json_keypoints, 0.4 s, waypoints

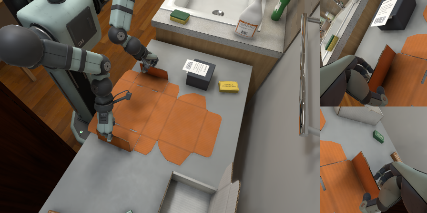R 406 -290 74, -3 8 -100, 37 -93 -9, 24, tips 13 11 90, 15 58 88, 5 37 62, -8 34 55. L 396 72 74, -3 -9 -100, -31 -95 9, 24, tips 13 -11 91, 15 -58 89, 5 -37 63, -8 -34 56. Base. Camera 709 -512 773, -22 49 -84, 91 41 0
{"right": {"points": [409.5, -299.3, 193.3, 397.6, -269.5, 75.6, 413.7, -309.9, 71.8], "thumb": [13.2, 11.1, 90.4], "index": [14.6, 58.1, 88.1], "middle": [5.3, 36.6, 62.3], "ring": [-8.5, 33.9, 55.4]}, "left": {"points": [399.9, 82.4, 193.6, 389.5, 51.0, 76.2, 402.8, 92.4, 72.0], "thumb": [13.0, -11.0, 90.8], "index": [14.6, -57.9, 88.5], "middle": [5.2, -36.7, 62.6], "ring": [-8.4, -33.6, 55.7]}, "base": [0.0, 0.0, 0.000]}

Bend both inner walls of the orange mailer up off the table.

{"right": {"points": [410.6, -308.1, 215.4, 397.5, -276.0, 98.1, 415.1, -320.0, 93.8], "thumb": [13.1, 11.4, 90.5], "index": [12.9, 66.6, 91.7], "middle": [5.3, 36.3, 61.5], "ring": [-8.0, 33.9, 55.6]}, "left": {"points": [399.6, 90.4, 216.8, 387.9, 56.8, 99.7, 402.7, 102.1, 95.0], "thumb": [12.9, -11.0, 90.9], "index": [12.8, -66.7, 91.8], "middle": [4.5, -36.7, 62.5], "ring": [-8.3, -33.9, 55.6]}, "base": [-0.2, 0.6, 0.000]}
